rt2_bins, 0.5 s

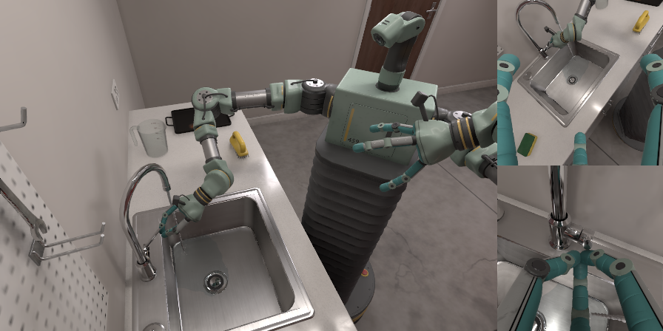R 591 -472 107, 75 -41 -52, -62 -73 -30, 0, tips 0 -7 147, 7 4 147, -6 4 148. L 370 27 465, 5 -81 -58, -96 -20 20, 142, tips 0 82 147, 71 -41 147, -71 -41 147. Camera 947 22 883, -65 -36 -67, -48 88 0

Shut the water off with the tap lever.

0 138 118 141 161 144 94 255 128 128 128 128 128 128 128 128 128 128 128 128 128 128 128 0 128 128 128 128 128 128 128 128 128
